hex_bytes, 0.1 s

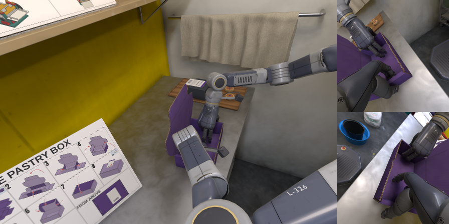R 129 607 612, 13 96 23, -52 26 -81, 94, tips 15 -5 125, 23 99 125, 6 110 125, -10 40 66, -22 39 60. L 45 609 436, -8 99 -14, -37 -16 -92, 10, tips 16 -32 124, 23 -57 123, 6 -57 123, -10 -45 57, -21 -41 51. Base. Camera 640, -7 61 79, 99 12 0

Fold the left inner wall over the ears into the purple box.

8008008008008008000DA8008008008008008008067E97F88008008008008008008028127EC7B98207B27AD7F88F380E80174D80980775280F80080782080680D827800800800
